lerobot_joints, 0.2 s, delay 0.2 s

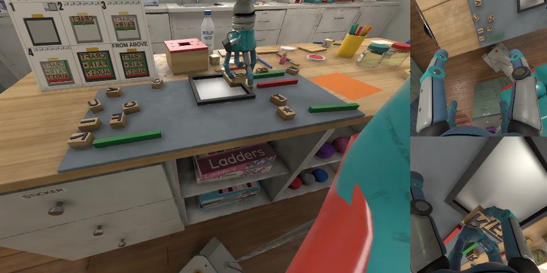R joints 77 78 -103 92 -83 58 -122, 436 -472 68, -4 -4 -100, 85 -53 -1, 68, tips 0 -98 105, 20 0 124, 0 -17 79, -29 0 126. L joints 131 24 -88 34 -55 114 -47, 487 63 540, -1 0 -100, 0 -100 0, 126, tips 0 73 123, 73 0 123, 0 -73 123, -73 0 123. Torso joints 441. Base. Head -42 45. Camera 137 -55 276, 53 -47 -71, -67 -74 0
{"right_j1.pos": 76.8, "right_j2.pos": 78.5, "right_j3.pos": -103.5, "right_j4.pos": 92.1, "right_j5.pos": -82.7, "right_j6.pos": 58.5, "right_j7.pos": -122.1, "right_grip.pos": 54, "right_thumb_x.pos": 0.0, "right_thumb_y.pos": -98.3, "right_thumb_z.pos": 105.2, "right_index_x.pos": 20.3, "right_index_y.pos": 0.0, "right_index_z.pos": 124.0, "right_middle_x.pos": 0.0, "right_middle_y.pos": -17.2, "right_middle_z.pos": 79.1, "right_ring_x.pos": -28.5, "right_ring_y.pos": 0.0, "right_ring_z.pos": 126.0, "left_j1.pos": 130.6, "left_j2.pos": 23.8, "left_j3.pos": -88.0, "left_j4.pos": 34.4, "left_j5.pos": -55.0, "left_j6.pos": 114.4, "left_j7.pos": -47.0, "left_grip.pos": 100, "left_thumb_x.pos": 0.0, "left_thumb_y.pos": 72.7, "left_thumb_z.pos": 123.1, "left_index_x.pos": 72.8, "left_index_y.pos": 0.0, "left_index_z.pos": 123.1, "left_middle_x.pos": 0.0, "left_middle_y.pos": -72.8, "left_middle_z.pos": 123.1, "left_ring_x.pos": -72.8, "left_ring_y.pos": 0.0, "left_ring_z.pos": 123.1, "t1.pos": 440.9, "forward.pos": 0.0, "left.pos": 0.0, "turn_left.pos": 0.0, "pan.pos": -41.9, "tilt.pos": 44.9}

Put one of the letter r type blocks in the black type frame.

{"right_j1.pos": 76.6, "right_j2.pos": 78.7, "right_j3.pos": -103.4, "right_j4.pos": 91.9, "right_j5.pos": -82.9, "right_j6.pos": 58.5, "right_j7.pos": -124.8, "right_grip.pos": 54, "right_thumb_x.pos": 0.0, "right_thumb_y.pos": -97.6, "right_thumb_z.pos": 105.2, "right_index_x.pos": 5.1, "right_index_y.pos": 0.0, "right_index_z.pos": 117.0, "right_middle_x.pos": 0.0, "right_middle_y.pos": -17.3, "right_middle_z.pos": 78.9, "right_ring_x.pos": -14.3, "right_ring_y.pos": 0.0, "right_ring_z.pos": 121.7, "left_j1.pos": 130.6, "left_j2.pos": 23.9, "left_j3.pos": -88.0, "left_j4.pos": 34.5, "left_j5.pos": -55.0, "left_j6.pos": 114.4, "left_j7.pos": -47.0, "left_grip.pos": 100, "left_thumb_x.pos": 0.0, "left_thumb_y.pos": 72.7, "left_thumb_z.pos": 123.1, "left_index_x.pos": 72.8, "left_index_y.pos": 0.0, "left_index_z.pos": 123.1, "left_middle_x.pos": 0.0, "left_middle_y.pos": -72.8, "left_middle_z.pos": 123.1, "left_ring_x.pos": -72.8, "left_ring_y.pos": 0.0, "left_ring_z.pos": 123.1, "t1.pos": 440.8, "forward.pos": 0.0, "left.pos": 0.0, "turn_left.pos": 0.0, "pan.pos": -41.9, "tilt.pos": 44.9}
